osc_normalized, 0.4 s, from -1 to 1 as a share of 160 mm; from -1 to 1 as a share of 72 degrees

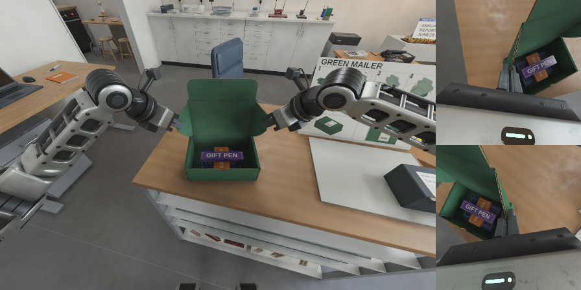R 495 -150 1021, 49 36 -79, 59 -81 0, 2. L 493 125 1021, 50 -36 -79, -58 -82 1, 2. Base. Head 0 47. Camera 120 0 1327, 68 0 -73, 0 -100 0

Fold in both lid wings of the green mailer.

[-0.057, 0.139, -0.030, 0.016, -0.075, -0.343, 0.99, -0.055, -0.140, -0.031, -0.012, -0.073, 0.343, 1.00, 0.000, 0.000, 0.000, 0.000, 0.000]
